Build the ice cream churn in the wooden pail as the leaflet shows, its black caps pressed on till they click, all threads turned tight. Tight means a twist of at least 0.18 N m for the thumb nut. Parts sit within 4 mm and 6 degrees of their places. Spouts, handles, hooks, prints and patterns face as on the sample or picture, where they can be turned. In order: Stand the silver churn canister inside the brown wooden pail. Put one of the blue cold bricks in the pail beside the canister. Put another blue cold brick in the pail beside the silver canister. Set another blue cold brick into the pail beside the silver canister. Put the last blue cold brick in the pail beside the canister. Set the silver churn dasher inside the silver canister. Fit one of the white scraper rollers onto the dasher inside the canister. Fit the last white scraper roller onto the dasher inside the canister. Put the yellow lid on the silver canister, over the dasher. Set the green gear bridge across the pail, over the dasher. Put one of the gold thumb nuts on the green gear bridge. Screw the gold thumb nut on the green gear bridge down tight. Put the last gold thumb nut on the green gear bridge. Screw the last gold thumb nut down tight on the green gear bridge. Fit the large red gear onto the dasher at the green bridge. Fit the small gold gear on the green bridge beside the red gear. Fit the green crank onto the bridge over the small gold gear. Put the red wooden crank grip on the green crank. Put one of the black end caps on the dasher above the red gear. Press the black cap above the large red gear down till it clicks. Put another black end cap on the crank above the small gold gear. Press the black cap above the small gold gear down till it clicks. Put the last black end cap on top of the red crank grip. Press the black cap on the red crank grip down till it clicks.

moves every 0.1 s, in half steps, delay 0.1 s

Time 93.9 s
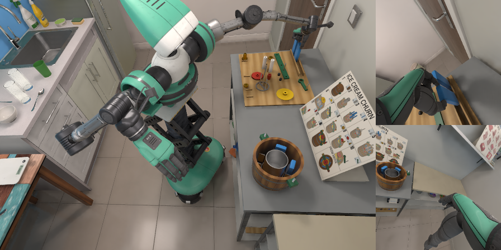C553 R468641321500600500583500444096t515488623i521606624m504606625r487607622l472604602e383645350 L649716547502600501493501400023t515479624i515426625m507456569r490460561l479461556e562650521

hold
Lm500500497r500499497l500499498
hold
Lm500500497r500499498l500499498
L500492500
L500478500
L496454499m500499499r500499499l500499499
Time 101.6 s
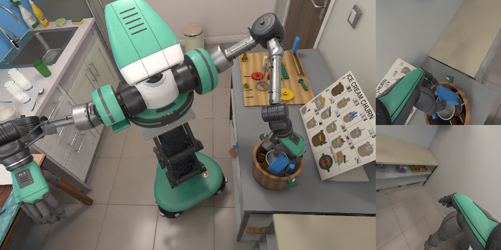C553 R390642297500600500544500410096t515488623i521606624m504606625r487607622l472604602e330646364 L564688339487599507414485548023t514479625i515426625m507455563r490457556l478458551e559616431

L500532500
L500516500
hold
Lt502486497i502513498
hold
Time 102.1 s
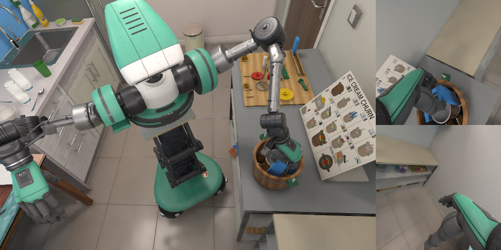C553 R390642297500600500544500410096t515488623i521606624m504606625r487607622l472604602e330646364 L564696339487599507414485548023t514479625i515426625m507455563r490457556l478458551e560618430

hold
hold
L499500501
L497504500499500501500
L497508500
L500510500
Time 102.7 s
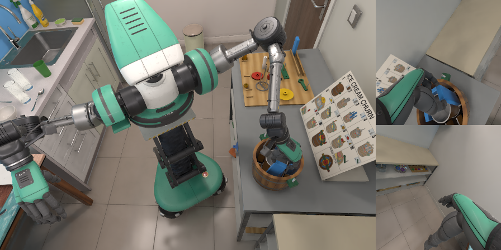C553 R390642297500600500544500410096t515488623i521606624m504606625r487607622l472604602e330646364 L564696339486599506414485548023t515479624i515426625m507455563r490457556l478458551e560618430

L501510501
L503506500499500499500
L501502499
L501500499497500497500
L500500500497500497500
